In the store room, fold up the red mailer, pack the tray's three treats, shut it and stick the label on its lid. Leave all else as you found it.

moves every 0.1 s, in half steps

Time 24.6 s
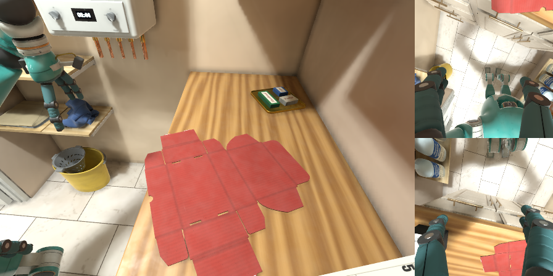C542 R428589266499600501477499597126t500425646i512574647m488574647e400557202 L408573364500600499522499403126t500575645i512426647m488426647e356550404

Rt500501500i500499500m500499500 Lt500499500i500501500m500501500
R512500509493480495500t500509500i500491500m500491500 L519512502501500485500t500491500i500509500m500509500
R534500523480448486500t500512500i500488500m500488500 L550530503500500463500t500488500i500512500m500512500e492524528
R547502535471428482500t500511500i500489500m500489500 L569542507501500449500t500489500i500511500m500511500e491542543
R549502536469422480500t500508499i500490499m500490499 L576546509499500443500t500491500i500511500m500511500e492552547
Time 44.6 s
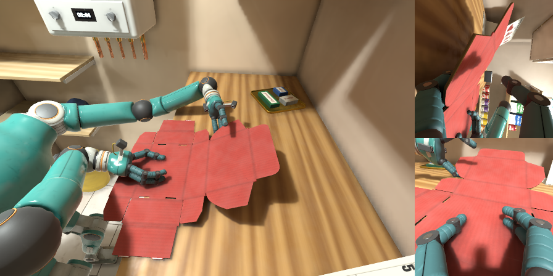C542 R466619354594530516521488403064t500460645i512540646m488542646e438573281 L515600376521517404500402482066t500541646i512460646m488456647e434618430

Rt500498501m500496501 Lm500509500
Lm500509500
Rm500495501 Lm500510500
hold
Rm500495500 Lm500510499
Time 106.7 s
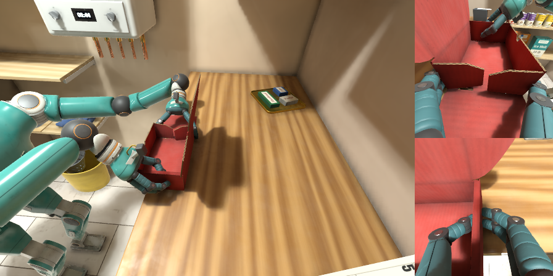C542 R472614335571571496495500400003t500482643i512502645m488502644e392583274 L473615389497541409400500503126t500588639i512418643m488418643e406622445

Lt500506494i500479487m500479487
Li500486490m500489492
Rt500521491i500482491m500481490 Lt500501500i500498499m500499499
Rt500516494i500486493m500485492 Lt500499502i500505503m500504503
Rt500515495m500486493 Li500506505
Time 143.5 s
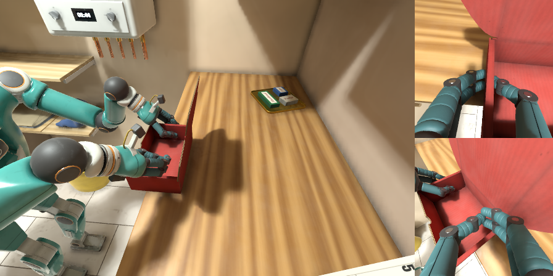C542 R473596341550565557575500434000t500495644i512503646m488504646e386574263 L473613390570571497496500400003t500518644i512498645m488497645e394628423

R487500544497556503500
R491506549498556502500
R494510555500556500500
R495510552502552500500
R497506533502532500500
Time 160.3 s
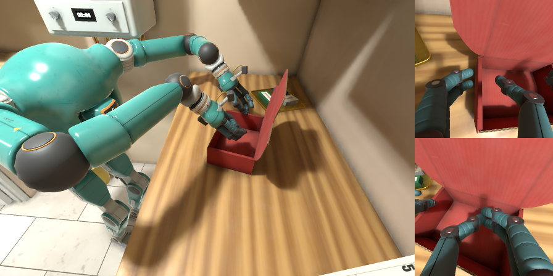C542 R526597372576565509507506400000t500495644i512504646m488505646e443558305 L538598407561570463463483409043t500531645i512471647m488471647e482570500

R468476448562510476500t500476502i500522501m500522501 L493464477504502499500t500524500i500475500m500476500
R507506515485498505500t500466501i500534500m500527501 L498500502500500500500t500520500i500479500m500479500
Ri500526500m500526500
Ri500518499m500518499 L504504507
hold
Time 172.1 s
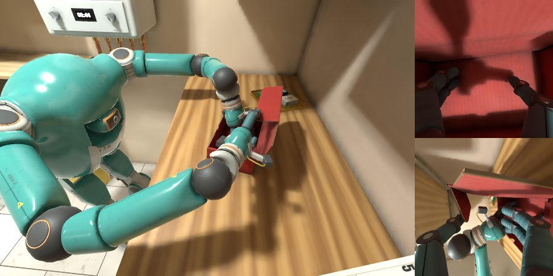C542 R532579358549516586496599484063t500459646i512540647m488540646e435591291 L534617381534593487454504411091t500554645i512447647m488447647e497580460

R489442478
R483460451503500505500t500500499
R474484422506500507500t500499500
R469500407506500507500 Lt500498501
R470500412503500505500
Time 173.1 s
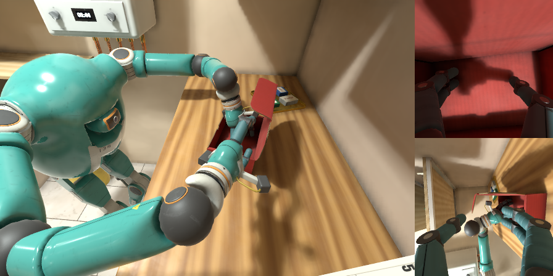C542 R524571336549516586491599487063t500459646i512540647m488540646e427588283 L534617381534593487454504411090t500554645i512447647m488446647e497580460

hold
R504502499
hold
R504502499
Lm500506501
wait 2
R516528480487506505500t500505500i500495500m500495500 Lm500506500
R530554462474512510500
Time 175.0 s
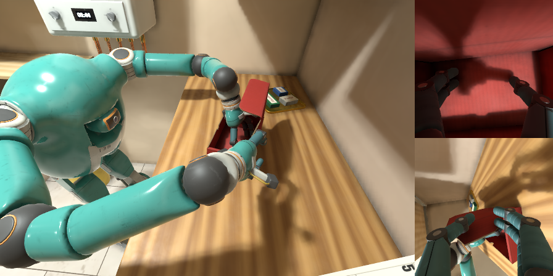C542 R533587342556543571474590465032t500476646i512524647m488525647e432582287 L534617381534593486454504411090t500554646i512447647m488446646e497580460

R449512555t500505500i500495500m500495500
R464510566t500505500i500495500m500494500 Lm500507502
R488502573t500505500i500495500m500494500e507486505
R512498579t500504501i500495500m500494500
R540484567t500503501i500495500m500494500 Lm500508501
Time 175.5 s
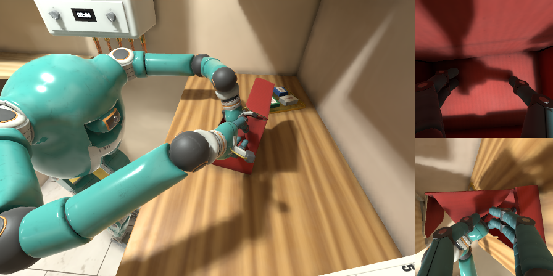C542 R528587359555543572474590466015t500486645i512517647m488518647e430580285 L534617381534593486454504411090t500554646i512447647m488446647e497580460

R554480549t500503501i500495500m500494500
R558484528t500504501i500494500m500494500
R552492511t500504501i500494500m500494500
R533498503t500505500i500494500m500494500
R514500499t500506500i500494500m500494500
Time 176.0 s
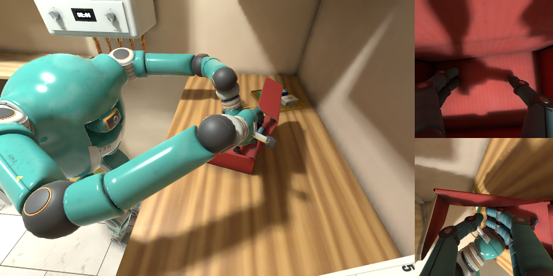C542 R539584365554543572474590465001t500491646i512510647m488509647e440578296 L534617381534593487454504411090t500554646i512447647m488447647e497580460

Ri500494499m500494499
Rt500506498i500494498m500495498
Rt500517490i500485493m500486493
R502504498500502500500t500524485i500481490m500481490 B501498502
R500504498t500525483i500479489m500479489 L498524500502502502500 B502495505
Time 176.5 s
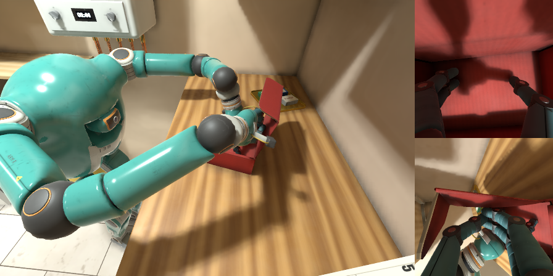C542 R539584365555543571474590466000t500499643i512503645m488503645e440578296 L534617382534593487454504411090t500555646i512447647m488447647e497580460

R497502495500504500500t500518489i500485493m500485493 L498524498502504502500t500496500m500507500 B503492509
R495502495500506500500t500511494i500491496m500491496 L496524499502504502500 B504490512
R495502495500506500500t500504498i500497499m500496499 L494524499502506502500 B505489513
R493504495500504500500t500498501i500502501m500501501 L494524499502506502500 B505488514
R493504495500504502500t500497501i500503501m500502501 L494524499502506502500m500507501 B505488514
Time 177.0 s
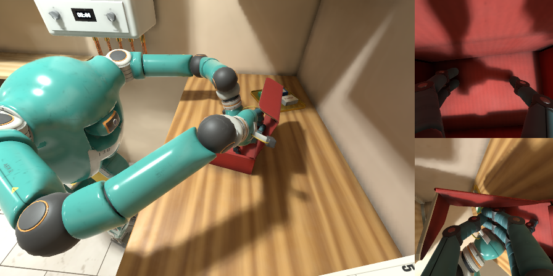C542 R539584365555543572474590466000t500497644i512504646m488504646e443577290 L534617382534593486454504411091t500555645i512447647m488447646e495580460

R495502495500506502500t500498500 L494524499 B505489513
R497500497i500501500 L496524501502504502500 B504491510
R500502498500502500500t500500499m500500499 L498524502t500495501 B502494506
L498524502
R502502500
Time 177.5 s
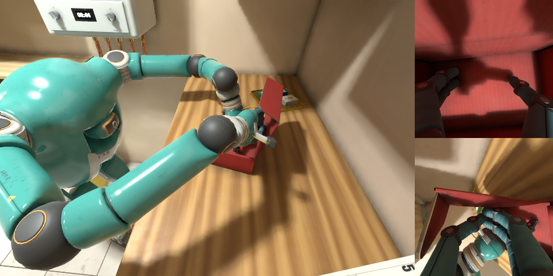C542 R539584365555543572474590466000t500496644i512505646m488504646e445576285 L534617381534593486454504411090t500554645i512447647m488446646e493580459

hold
Lm500508502
hold
hold
R471504488i500499500 L502512500
R441508474 L502522502502502502500
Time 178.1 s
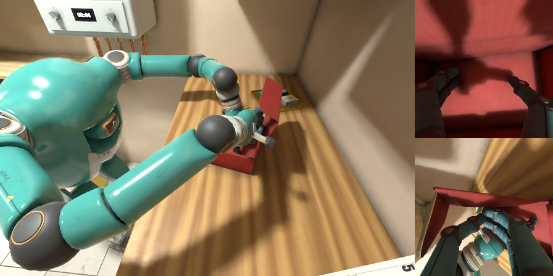C542 R537584364555543572473590466000t500496644i512505646m488504646e443576283 L534617381534593487454504411090t500554646i512447647m488447647e493580458

R438508453498502500500 L502524502
R451508439t500501500
R453502439
R450496450 Lm500508500
R467496473
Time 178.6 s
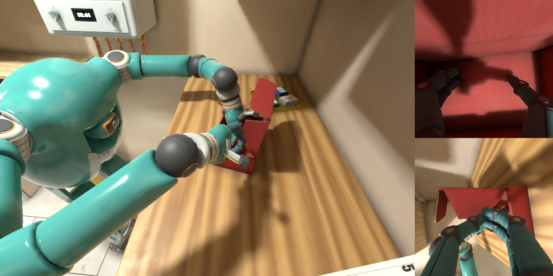C542 R521585350556544570473590465000t500496644i512505646m488504646e428576269 L534617381534593487453504412090t500554646i512447647m488447647e493580459

R490500492
hold
Lm500507501
L500524502
L500520502t500493500i500503499m500509500
L495500503t500494500i500504500m500507500
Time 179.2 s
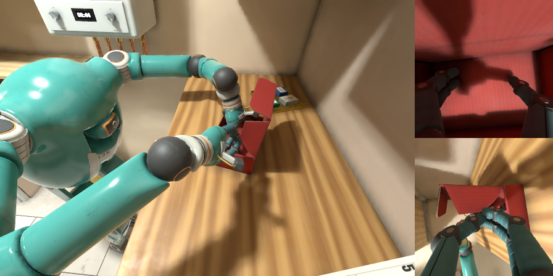C542 R520585349555544571473590465000t500496644i512505646m488504646e427576268 L534617381533593486453504412088t500553645i512449647m488448646e493580459

L485476507500502498500i500504500m500506500
L472450521481508482500i500505500m500506500
L461434536465514471500i500505500m500506500
Rm500499500 L475428553465520481500t500499500i500505500
R498502502496500499500 L500424562469524501500t500498500i500505500m500505500e463482607
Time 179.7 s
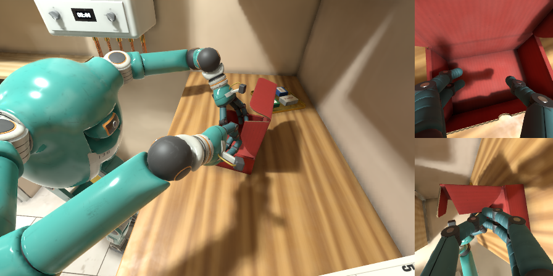C542 R520584349555544570473590465000t500496644i512505646m488504646e427576268 L528602389543583464443493418074t500548646i512455647m488458646e489579477

R492508512471502488500 L527440572465518518500t500497500i500505500m500505500
R483512524441506476500 L544460584455508529500t500496500i500505500m500505500
R477510534427508469500i500499500 L550470593450502532500t500496500i500505500m500505500
R478510538425508468500 L554472592448498532500t500495500i500505500m500505500
R485516544426500472500 L556478575450492542500t500495500i500505500m500505500
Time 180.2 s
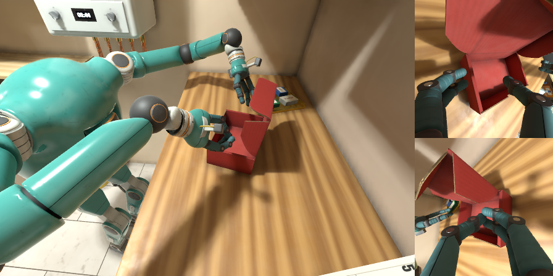C542 R515588356571559539490562422000t500496644i512505646m488504646e430564272 L539591411521567429448446434062t500542646i512462647m488465646e477581499

R494522555427490476500 L557484561453486554500t500495500i500505500m500505500
R500528566426482480500e570466574 L555486551453484562500t500495500i500505500m500505500
R501528567429478483500 L550488548456484559500t500495500i500505500m500505500
R500516545455486490500 L531492530473490535500t500495500i500505500m500505500
L510498510491496512500t500495500i500505500m500505500
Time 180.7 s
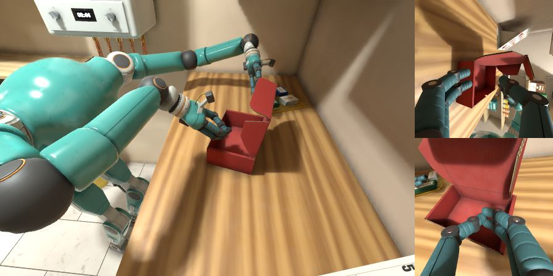C542 R515594370577561516510514401000t500496644i512504646m488504646e445557289 L550587423506543410485411456048t500535646i512469647m488472646e479587495

R500502498498498500500 Lt500495500i500505500m500505500
Lt500495500i500505500m500505500
Lt500495500i500505500m500505500
Lt500495500i500505500m500505500
R500500500 Lt500495500i500505500m500504500
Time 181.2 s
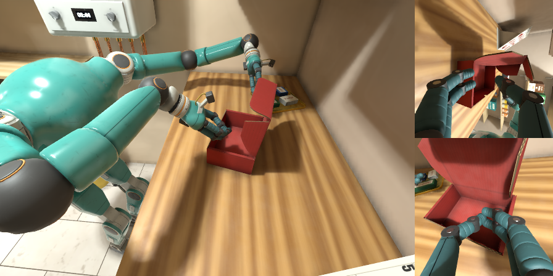C542 R515594370577562516510513401000t500496644i512504646m488504646e445556289 L550587423506544410486411456034t500528646i512476647m488479646e479587495

R498498500 Lt500495500i500505500m500505500
Lt500495500i500505500m500504500
R498500500 Lt500495500i500505500m500505500
Lt500495500i500505500m500505500
Lt500495500i500505500
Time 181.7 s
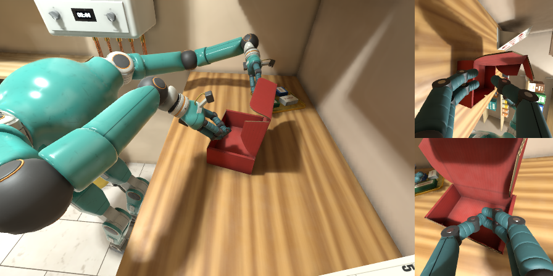C542 R514594370577562516510514401000t500496644i512504646m488504646e445556289 L550587423506544410486411456020t500521646i512483647m488485646e479587495

R500500500 Lt500495500i500505500m500505500
Lt500495500i500505500m500505500
Lt500495500i500505500m500505500
Lt500495500i500505500m500505500
Lt500495500i500505500m500505500
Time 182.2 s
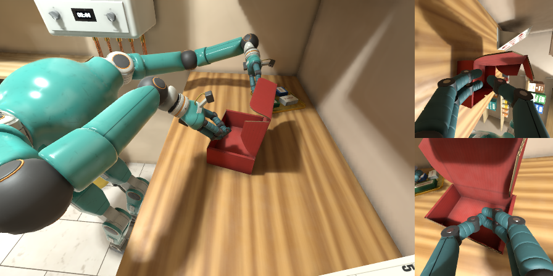C542 R514594370577562516510514401000t500496644i512504646m488504646e445556289 L550587422506544410486411456006t500513646i512490647m488492647e479587495

R512508518493504506500t500495502i500505501m500505502 L526500496499492504500t500495500i500505500m500505500
R531518546485508514500t500475504i500523503m500525504 L566500491499482513500t500495500i500506500
R545532562481512523500t500458503i500537502m500544502 L594500489498474519500t500495500
R545544553484516528500t500457500i500539500m500538500 L602500487499472521500t500499499i500502499
R536550533491518531500t500469497i500530498m500530497 L570498474500484516500t500487494i500510495m500510495
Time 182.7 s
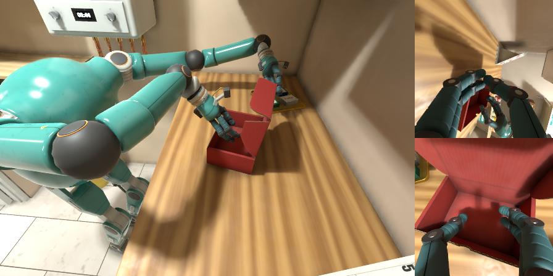C542 R523602381565576500499501400068t500456647i512540649m488542649e455555309 L569587420516544411506410457000t500507645i512496646m488496647e487583481

R527548512496518530500i500518497 L520498454500508508500t500477486i500518490m500519490
R523546503500516529500 L493500442500524502500t500472482i500522487m500523487
R530546497499514531500t500498500i500504499 L487500452500522500500t500480488i500516491m500517491
R541546493498512535500i500502500 Lt500488493i500510495m500511495
R539542491497508533500 L500502498502502500500t500495497i500505498m500505498
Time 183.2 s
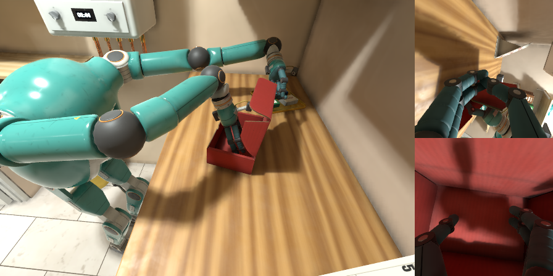C542 R531615381539592491486496401090t500445645i512553646m488553647e461561326 L568586410503544410502410456000t500502643i512499645m488500645e493574462

R521532495500504518500 Lt500501500i500500501m500499500
R505524497 L500498498t500504501i500498501m500497501
R499520496 Li500498501
R500522498t500501500 L496500501i500498500
R502522500 L485500507
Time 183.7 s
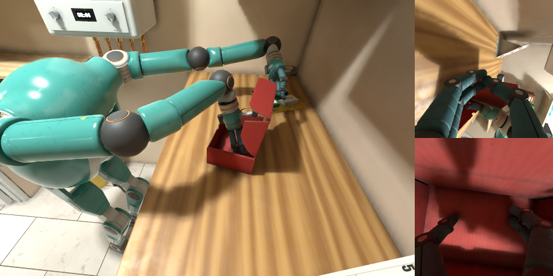C542 R532618380535593492485497401092t500445645i512553647m488554646e462565330 L567586410503544410501410456000t500505643i512497646m488498646e493574462

L472498511
Rt500502501 L465498510
Rm500498501 L459498509t500502500
L446502508e469532579
Rm500497501 L433506501m500499500e461532583
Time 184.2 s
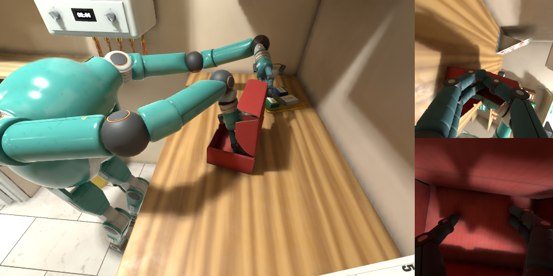C542 R532618381535593493486498401091t500446645i512553647m488555646e462565330 L555586413504544410502410456000t500506643i512497646m488496646e487585482

L427510484e463526570
Rm500496501 L433508466t500499500i500501500m500502499
R501522496495500503500 L449502448t500487494i500510496m500511495
L470492433t500477486i500518490m500519489
Rm500496501 L496482427i500518490
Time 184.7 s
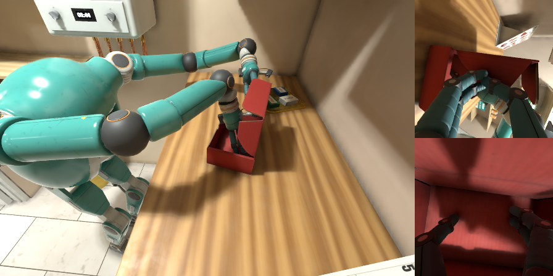C542 R532618381535593492486497401091t500446645i512553647m488554647e462565330 L542586401503544410502410456000t500502641i512499645m488499645e481589491

Rm500495501 L515480431t500479486i500518489m500519489
L530486444t500479486i500519489m500519489
Rt500502501 L532494462
L522498481t500480487
hold
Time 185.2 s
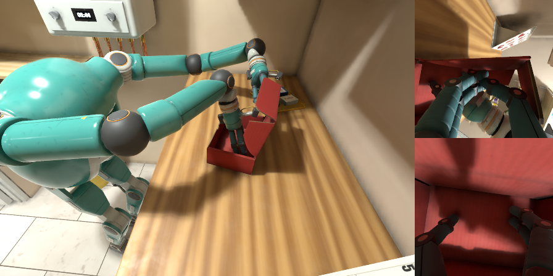C542 R532618381535593492486497401091t500445645i512553647m488554647e462565330 L547583390502544410502410456000t500500641i512500644m488500644e487587479

Rm500495500 Lt500481488i500517490m500517490
Rt500503501 Lt500487491i500513493m500513493
Lt500492495i500508496m500508496
Lt500498499i500503499m500503499
Rm500495501 Lt500504501i500498501m500498501
Rt500504501 Lt500506502i500496502m500497502
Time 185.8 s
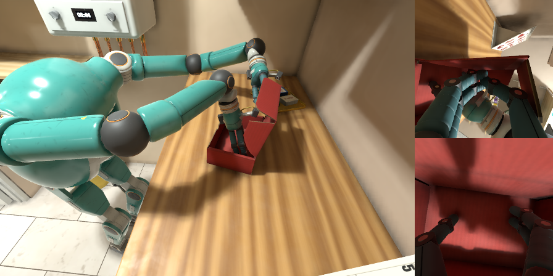C542 R532618380535593493486497401091t500445645i512553647m488553646e462565330 L547583390503544410501410456000t500503642i512498645m488498645e487587479

Lt500504502i500498501m500499501
L500504508t500494497i500505497m500506497
L483506533t500491496i500508496m500508495
Rt500504501 L472508560t500488494i500510495m500510494
L487510577t500486493i500512494m500512493
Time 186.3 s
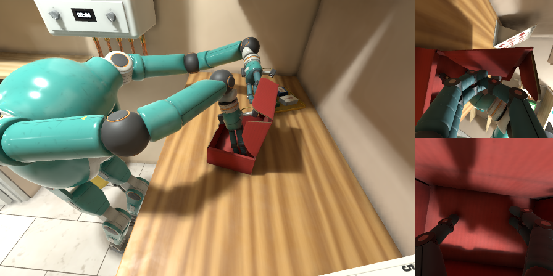C542 R532618381535593493486497401091t500445646i512553647m488554647e462565330 L543584399503544410502410456000t500501641i512499645m488499645e484588487

Rm500494501 L502506580t500484491i500514492m500514492
Rt500504501 L499500576t500482489i500516491m500517491
L492494565t500480487i500519489m500519489e475488543
L494496538t500484489i500516491m500516491
Lt500489493i500511494m500511494
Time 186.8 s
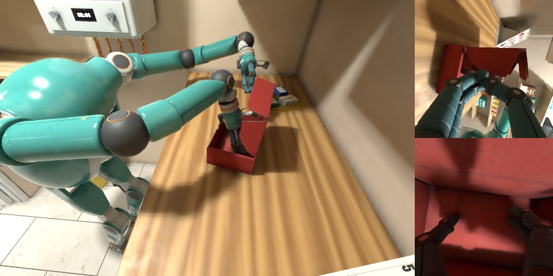C542 R532618381535593492486497401091t500445646i512553647m488553647e462565330 L541583415503544410502410456000t500500641i512500644m488500645e478587497

Lt500495497i500505497m500506497
Rt500505501 Lt500501500i500501500m500501500
Lt500506502i500496502m500497502
Lt500506502m500497501
Rt500505500 L506502501
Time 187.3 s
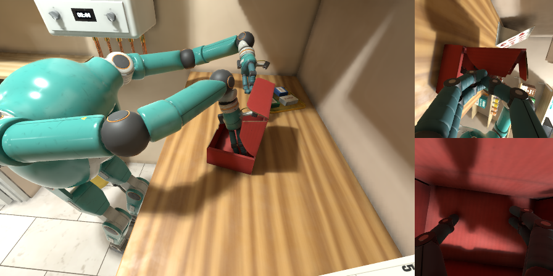C542 R532618381535593493486497401091t500446646i512553647m488553647e462565330 L541583414503544410502410456000t500503642i512497646m488498646e478587497

L506504501
hold
Lm500498501
Rt500505501 Lt500504501
Rt500506501i500498500m500494500 Li500497501m500497501
R496504499496498501500t500512500i500490500m500489500 L523502521509494494500t500514505i500488504m500488504
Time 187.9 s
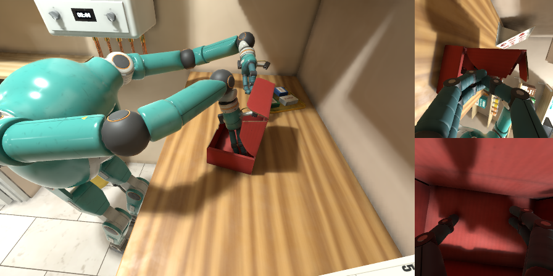C542 R532618381535593492486497401090t500446645i512552647m488553647e462565330 L542584415503545411501411455000t500506642i512496646m488496646e478587497

R488478501496498499500t500513500i500488500m500488500 L550504548524484486500t500539510i500462509m500459509
R476458501496496484500i500488500m500488500 L562508547528476479500t500560505i500436503m500439504
R466448504500490465500t500505500i500488500m500489500 L560516521527474473500t500558498i500445499m500442497
R458452503502486456500t500503500i500495500m500495500 L560524503524472470500t500537494i500460492m500461492
R457442493504480456500t500504500i500495500m500495500e469462419 L568528511529468467500t500519494
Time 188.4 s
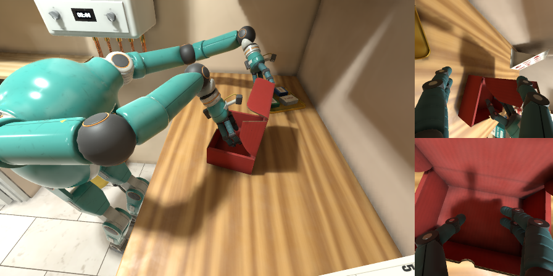C542 R524606381557582497494500400061t500459645i512537647m488537647e459558318 L559588423534561428496424435125t500572647i512431650m488430649e478581497

R456430479505474458500t500504500i500497500m500497500e456460403 L575532532539464463500i500491496
R452436451514474464500t500505500 L569532552547462465500t500504499i500497498
R446456424526478471500t500502500m500498500 L558536567555462469500t500501500m500499499
R456472403538484485500t500514498i500489498m500489498 L540534579558464477500t500499500m500500499
R470476396545488500500t500502500i500499500m500498500 L521536585560464486500t500498500m500501499
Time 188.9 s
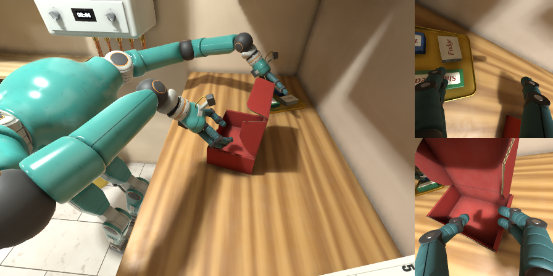C542 R513592364574562525514522404045t500468645i512530646m488530646e441556285 L575597441567571477507464407126t500576645i512426647m488426647e477576498

R480476392551490509500i500501500m500501500 L500536590562464494500
R483478391555490514500 L481536588562462502500
R492478401551488517500 L480524564546472504500i500501500
R500476418543484517500e440532462 L490512527
R504476429539480518500e472552478 L497506507504496501500e502496498
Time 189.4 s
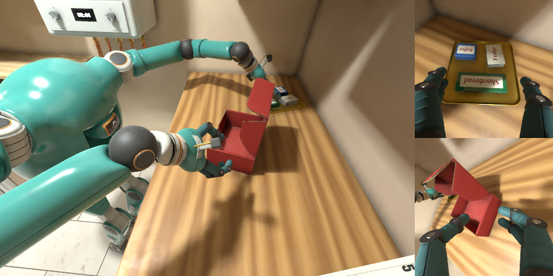C542 R511585339561554558517563424051t500465645i512534646m488533646e415564263 L572603458567572519528500404126t500575645i512426647m488426647e478575497

R502482452530484514500e489548488
R499490480515492505500
hold
hold
hold
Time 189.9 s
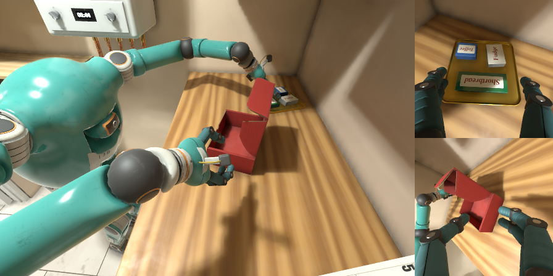C542 R511583334556550566518571432051t500465645i512534646m488533646e414570262 L572603458567572519528500404126t500575645i512427647m488426647e478574496

hold
hold
L498500498
R500500500
L498500500
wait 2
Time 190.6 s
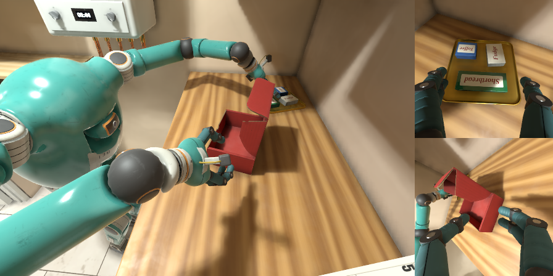C542 R511583334556550566518571432051t500465645i512534646m488533646e414570262 L571603458567572519528500404126t500575645i512427647m488426647e478574497

L511516504497500521500
L522534507493500543500
L526542506491500549500
L522540507490500545500
L513538505491500533500
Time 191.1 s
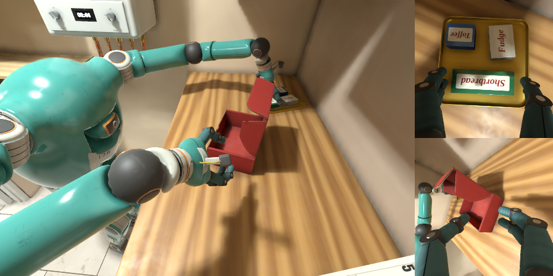C542 R512583334556550566518571432051t500465645i512534646m488533646e414570262 L576612459537592512528502404126t500575645i512427647m488426647e486575483

L507536503496500517500
L503524503500500508500
L500510502500500502500
hold
hold
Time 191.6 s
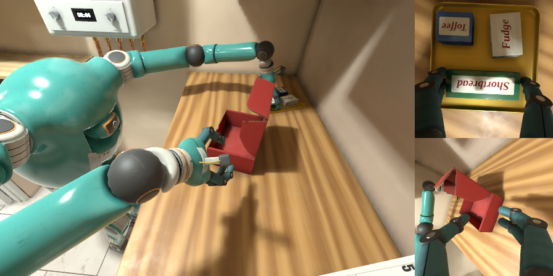C542 R511583334556550566518571432051t500465645i512534646m488533646e414570262 L576617459532594511527502404126t500575645i512427647m488426646e488576479

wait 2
Lt500494501i500504500m500505500
hold
Lt500494500i500504500m500505500
Lt500499500i500504500m500499500
Lt500491503i500507502m500508502
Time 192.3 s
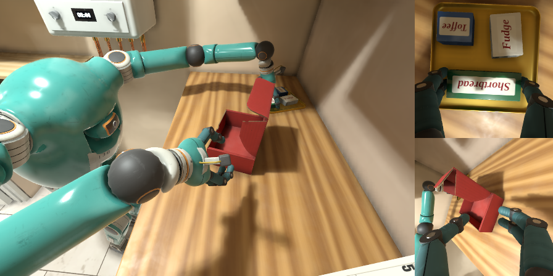C542 R511583334556550566518571432051t500465645i512534646m488533646e414570262 L576617459533594511527502404123t500571645i512431647m488430647e488576479

Lt500477505i500517504m500519504
Lt500466505i500525505m500527505
Lt500469504i500524504m500524504
Lt500474503i500520503m500521503
hold
L498490498t500475503m500520503
L491464496501502496500t500476503i500519503m500519503
